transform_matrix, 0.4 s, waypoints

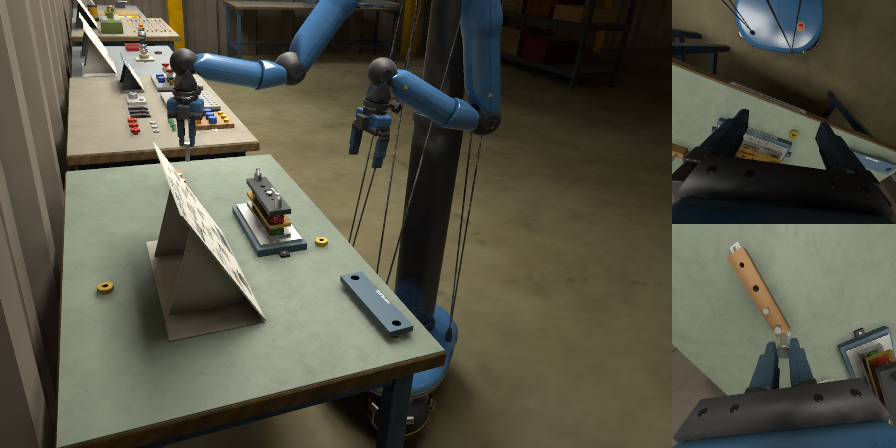R 616 -300 175, 3 -1 -100, -83 55 -3, 18. L 294 115 201, 11 -5 -99, 6 100 -4, 94. Base. Camera 1240 1159 691, -57 -69 -44, -79 61 5
right matrix: -0.551 -0.834 0.027 0.616 -0.834 0.551 -0.011 -0.300 -0.006 -0.029 -1.000 0.175; gripper: 0.018
left matrix: -0.992 0.062 0.112 0.294 0.057 0.997 -0.051 0.115 -0.115 -0.045 -0.992 0.201; gripper: 0.094
base: 0.000 0.000 0.000

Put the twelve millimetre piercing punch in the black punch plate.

right matrix: -0.552 -0.833 0.032 0.596 -0.834 0.552 -0.001 -0.157 -0.017 -0.027 -0.999 0.197; gripper: 0.000
left matrix: -0.992 0.062 0.113 0.294 0.057 0.997 -0.052 0.114 -0.116 -0.045 -0.992 0.201
